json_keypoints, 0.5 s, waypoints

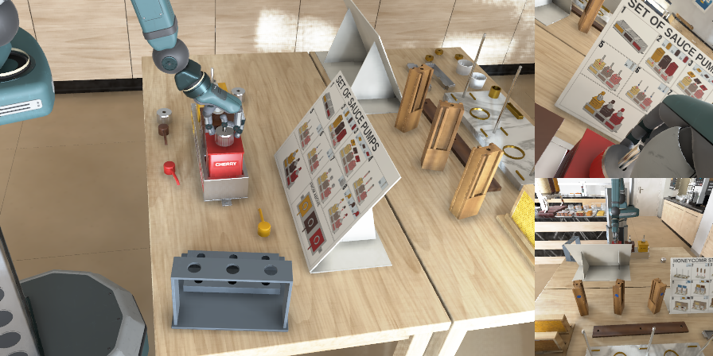R 493 -181 969, 4 6 -100, 86 -51 0, 29, tips 17 17 125, 14 77 126, 7 45 69. Base. Camera 23 -1144 1723, 41 65 -64, 88 -48 7
{"arm": {"points": [487.9, -188.5, 1088.5, 471.6, -168.3, 968.8, 513.6, -193.3, 968.8], "thumb": [16.8, 17.3, 124.5], "index": [13.5, 77.1, 125.8], "middle": [6.5, 45.0, 69.3]}, "base": [0.0, 0.0, 0.000]}

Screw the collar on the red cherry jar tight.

{"arm": {"points": [488.1, -188.8, 1087.9, 477.8, -172.2, 968.2, 507.7, -189.9, 968.2], "thumb": [-6.6, 27.5, 123.9], "index": [35.4, 67.1, 124.9], "middle": [6.5, 45.0, 68.5]}, "base": [0.0, 0.0, -0.001]}
